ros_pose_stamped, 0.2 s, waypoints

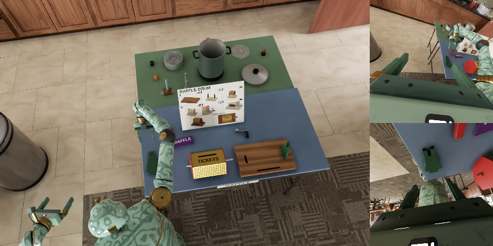R 474 -458 144, -54 44 -72, -63 -78 0, 68. L 420 90 444, 50 -72 -48, -77 -63 14, 110. Base. Camera -273 -67 1758, 35 -34 -87, -74 -67 -4
right_pose: {position: {x: 0.4745, y: -0.4580, z: 0.1441}, orientation: {x: -0.874, y: 0.311, z: 0.351, w: 0.124}}
right_gripper: {position: 0.0681}
left_pose: {position: {x: 0.4200, y: 0.0902, z: 0.4435}, orientation: {x: 0.792, y: -0.337, z: 0.431, w: 0.270}}
left_gripper: {position: 0.1100}
base: {forward: 0.0000, left: 0.0000, turn_left: 0.000}

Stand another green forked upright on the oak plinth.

right_pose: {position: {x: 0.4710, y: -0.4585, z: 0.1095}, orientation: {x: -0.874, y: 0.312, z: 0.351, w: 0.125}}
left_pose: {position: {x: 0.4202, y: 0.0902, z: 0.4435}, orientation: {x: 0.792, y: -0.337, z: 0.432, w: 0.270}}
base: {forward: 0.0000, left: 0.0001, turn_left: 0.000}
